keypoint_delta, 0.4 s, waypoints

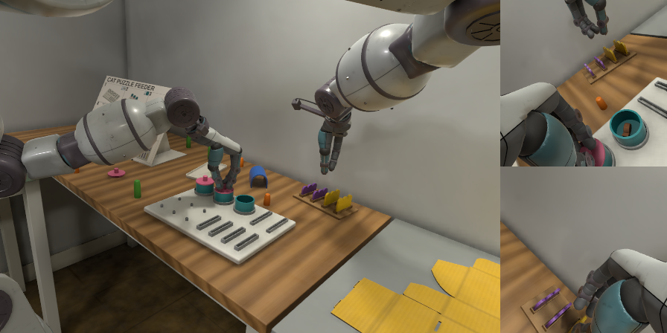R 249 335 944, 0 100 1, 44 -1 90, 18, tips 21 39 153, 34 77 155, 9 78 154. L -42 397 912, 4 100 -2, -79 2 -62, 3, tips 21 -44 153, 34 -67 155, 9 -68 154. Base. Camera 473, 3 35 94, 100 -8 0

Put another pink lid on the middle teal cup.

R500500500502501504498501496t500500500i500500500m500500500 L500499500497500497504500503t500502500i500499500m500499500 B500500500
